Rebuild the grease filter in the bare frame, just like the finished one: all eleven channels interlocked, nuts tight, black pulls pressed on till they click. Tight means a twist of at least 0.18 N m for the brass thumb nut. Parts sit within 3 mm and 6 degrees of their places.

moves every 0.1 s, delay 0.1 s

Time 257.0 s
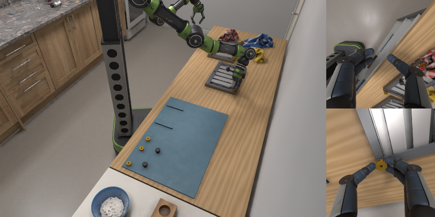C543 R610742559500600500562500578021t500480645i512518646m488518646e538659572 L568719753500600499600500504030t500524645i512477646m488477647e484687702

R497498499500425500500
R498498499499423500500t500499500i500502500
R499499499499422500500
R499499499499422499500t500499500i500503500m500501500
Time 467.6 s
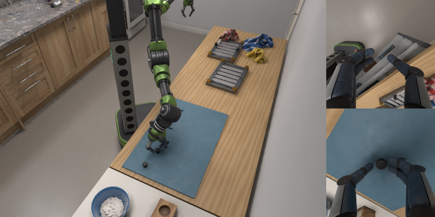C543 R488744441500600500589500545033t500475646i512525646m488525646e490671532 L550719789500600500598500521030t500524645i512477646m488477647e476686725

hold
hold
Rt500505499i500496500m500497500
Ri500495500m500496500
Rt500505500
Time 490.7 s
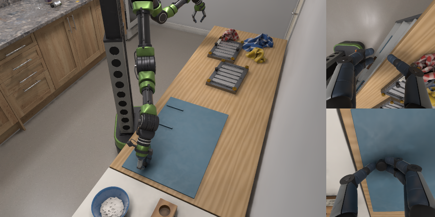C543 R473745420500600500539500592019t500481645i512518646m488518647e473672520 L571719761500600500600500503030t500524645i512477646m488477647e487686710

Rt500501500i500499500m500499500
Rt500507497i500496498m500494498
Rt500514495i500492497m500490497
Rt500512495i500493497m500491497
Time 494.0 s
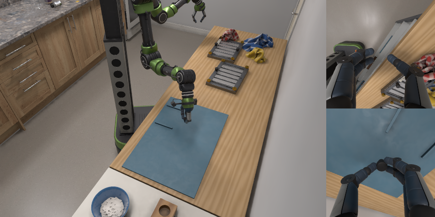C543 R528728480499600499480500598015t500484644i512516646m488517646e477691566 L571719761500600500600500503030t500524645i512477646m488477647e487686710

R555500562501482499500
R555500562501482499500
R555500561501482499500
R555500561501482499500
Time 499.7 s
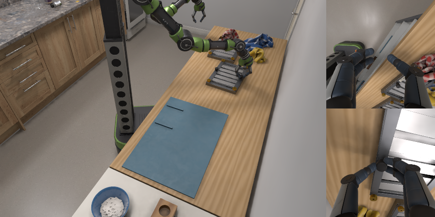C543 R629741592500600500403500523014t500484644i512515645m488516646e527672586 L570719761500600499600500503030t500524645i512477646m488477647e487686710

R498518499
R498520499
R501501499500500500500
hold
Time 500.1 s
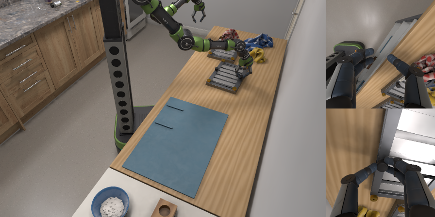C543 R630741592501600500403501523014t500486643i512516645m488517645e528671586 L570719761501600499600499503030t500524645i512477646m488477647e487686710

hold
hold
hold
hold
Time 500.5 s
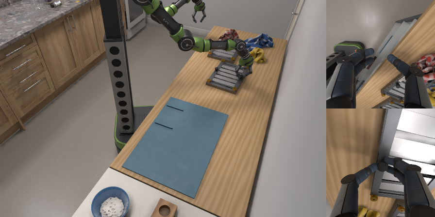C543 R630741592500600500403500523014t500486643i512517646m488518645e528671586 L571719761500600499600500503030t500524645i512477646m488477647e487687710

R500499499
R500496499
R500495499
hold
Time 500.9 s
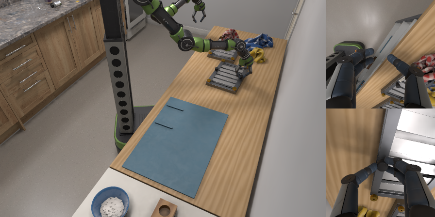C543 R630741592500600500403500523014t500486644i512517646m488518646e528671586 L571719761500600499600500503030t500524645i512477646m488477647e487687710

hold
hold
R498499499500500500500
hold
hold
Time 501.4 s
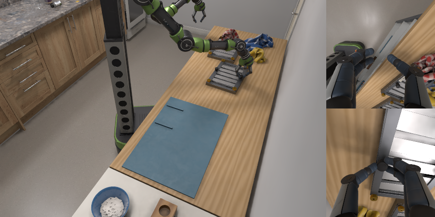C543 R630740592500600500403500523014t500485644i512516646m488517646e527672586 L571719761500600499600500503030t500524645i512477646m488477647e487687710

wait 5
Rt500521490i500482493m500481493
Rt500511496i500491497m500490497
Rt500499500i500500501m500500501
R499499499t500499500i500502500m500502500
Rt500498500i500503500m500503500
Rt500497499i500504499m500504499
Rt500495500i500505500m500505500
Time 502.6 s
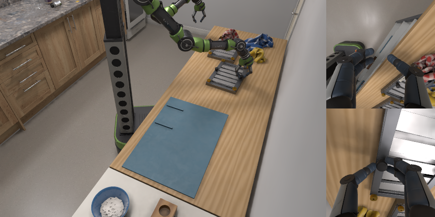C543 R630740592499600500403500523020t500482645i512518646m488520646e527672586 L571719761500600499600500503030t500524645i512477646m488477647e487687710

Rt500494500i500505500m500505500
Rt500495501m500502501
hold
hold
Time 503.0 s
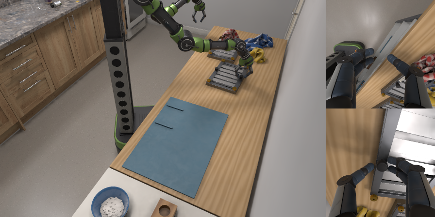C543 R630740591500600500403500523031t500476645i512524646m488524647e527672586 L571719761500600499600500503030t500524645i512477646m488477647e487687710

R499498499
R500496499500500499500
R500491499
R500487499
R496481499
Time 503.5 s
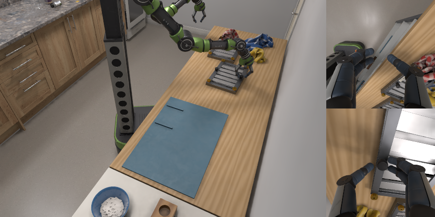C543 R630739591500600500403500523031t500475645i512524646m488524647e527672586 L571719761500600499600500503030t500524645i512477646m488477647e487687710

R490476499
R479474498
R467474497
R456477496
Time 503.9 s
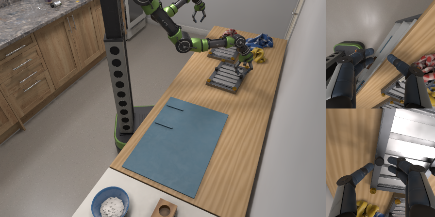C543 R627732591501600500403501523031t500475645i512524646m488524647e524674586 L571719761500600499600500503030t500524645i512477646m488477647e487687710

R447480496
R441482495
R438483495
R437483495
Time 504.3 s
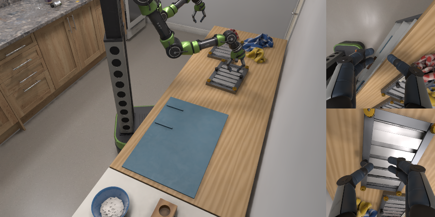C543 R611726590501600500403501523031t500475645i512524646m488524647e510683584 L571719761500600499600500503030t500524645i512477646m488477647e487687710

R437484495
R437484495
R437484494
R437484494
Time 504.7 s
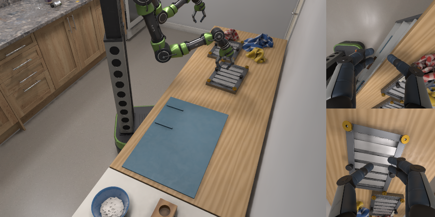C543 R592721589501600500403501523031t500475645i512524646m488524647e494689582 L571719761500600499600500503030t500524645i512477646m488477647e487686710

R437484495
R440484495
R445485496
R455488496
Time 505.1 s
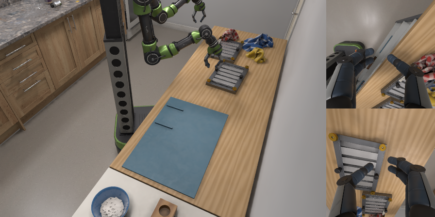C543 R573716587501600500403501523031t500475645i512524646m488524647e478692581 L571719761500600499600500503030t500524645i512477646m488477647e487686710

R467492497
R479495498
hold
hold
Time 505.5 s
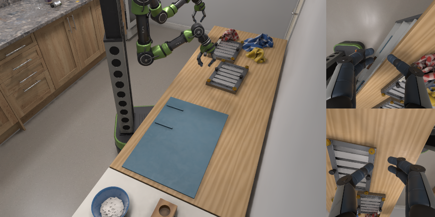C543 R563713586501600500403501523031t500475645i512524646m488524647e468693579 L571719761500600499600500503030t500524645i512477646m488477647e487686710

hold
hold
hold
hold
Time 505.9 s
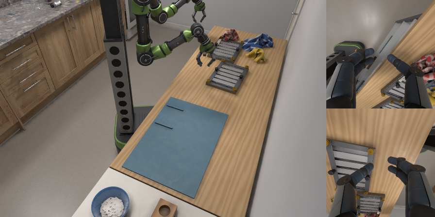C543 R563713586500600500403500523031t500475645i512524646m488524647e467693579 L571719761500600499600500503030t500524645i512477646m488477647e487686710

hold
hold
hold
hold
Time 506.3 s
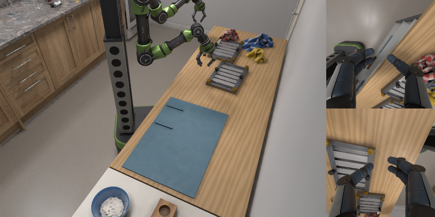C543 R563713586500600500403500523031t500475645i512524646m488524647e467693579 L571719761500600499600500503030t500524645i512477646m488477647e487686710

done
